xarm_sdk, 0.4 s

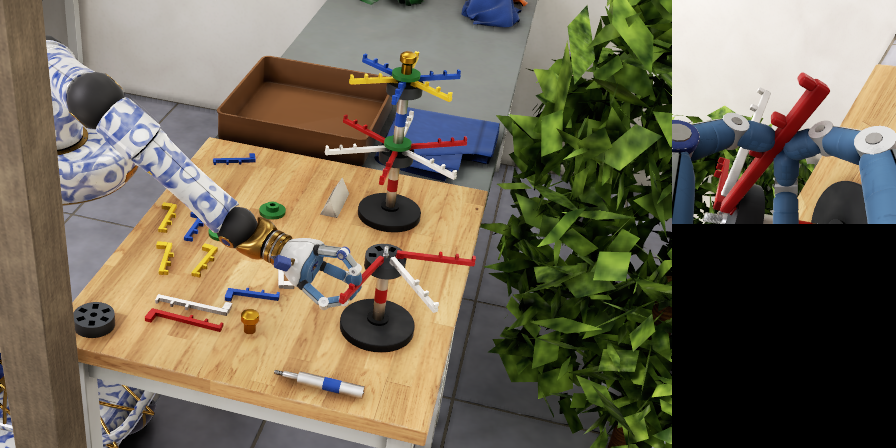R 798 -274 160, 97 -23 -12, -12 4 -99, 5, tips 0 -15 132, 5 6 131, -7 6 130. Base. Camera 1036 -1544 1132, -19 82 -55, 96 27 7
arm.set_servo_cartesian([798.1, -274.4, 159.9, -97.0, 1.0, -103.5])
arm.set_gripper_position(31)
arm.move_thumb(0.0, -15.4, 131.6)
arm.move_index(4.9, 5.8, 130.9)
arm.move_middle(-6.6, 5.8, 130.5)
base.move(0.0, 0.0, 0.0)

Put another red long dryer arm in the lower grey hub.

arm.set_servo_cartesian([799.8, -272.2, 160.0, -96.8, 0.9, -103.6])
arm.set_gripper_position(55)
arm.move_thumb(0.0, -18.4, 132.2)
arm.move_index(5.9, 6.8, 131.0)
arm.move_middle(-8.9, 7.0, 130.9)
